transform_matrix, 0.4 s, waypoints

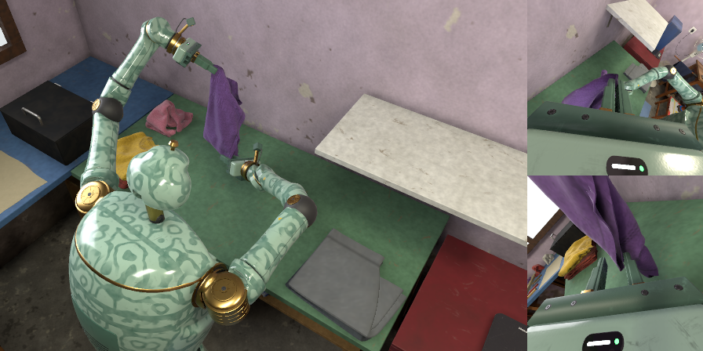R 595 196 112, 20 94 -27, 87 -29 -39, 30. L 625 259 442, 31 -82 -48, -84 -47 25, 4. Base. Camera -279 -676 1296, 54 44 -72, 63 -78 0
right matrix: 0.445 0.874 0.197 0.595 0.160 -0.294 0.942 0.196 0.881 -0.388 -0.271 0.112; gripper: 0.030
left matrix: 0.433 -0.845 0.314 0.625 -0.325 -0.471 -0.820 0.259 0.841 0.254 -0.478 0.442; gripper: 0.004
base: 0.000 0.000 0.000

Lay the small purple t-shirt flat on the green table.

right matrix: 0.445 0.873 0.197 0.594 0.160 -0.294 0.942 0.196 0.881 -0.388 -0.271 0.112; gripper: 0.000
left matrix: 0.432 -0.845 0.315 0.625 -0.325 -0.472 -0.820 0.258 0.841 0.252 -0.478 0.442; gripper: 0.003
